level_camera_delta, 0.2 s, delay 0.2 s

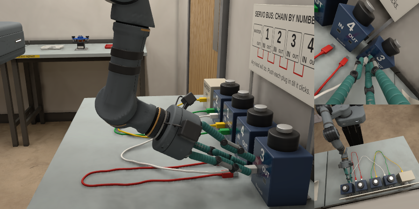R 184 335 622, 88 47 7, 47 -88 3, 19. Base. Camera 1195, 0 31 95, 100 1 0

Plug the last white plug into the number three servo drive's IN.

R498500500500500500517 B500500500
